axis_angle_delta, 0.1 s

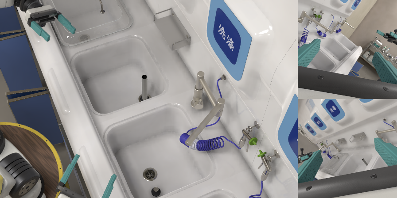R 229 -443 1356, 89 45 -7, 39 -83 -39, 110. L 517 109 1285, -2 -100 -7, -93 -1 37, 110. Camera -59 -975 2552, 39 41 -82, 72 -69 0

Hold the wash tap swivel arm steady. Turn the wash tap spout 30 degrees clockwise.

right position: 0.0 0.0 0.0
left position: 0.0 0.0 0.0
